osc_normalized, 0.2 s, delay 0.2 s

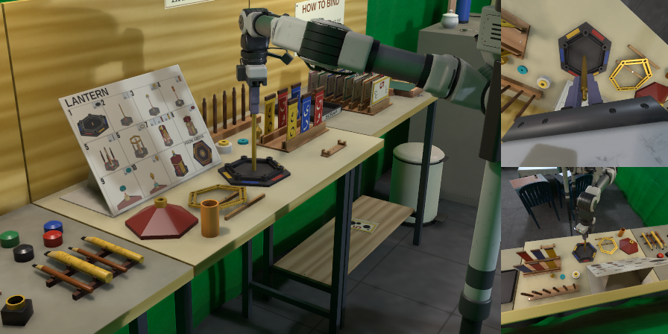R 826 202 186, 0 0 -100, -91 41 0, 12. Base. Camera -519 1081 677, 78 -50 -38, -54 -84 0

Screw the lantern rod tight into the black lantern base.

[0.000, 0.000, 0.000, -0.003, 0.007, -0.653, 1.00, 0.000, 0.000, 0.000]
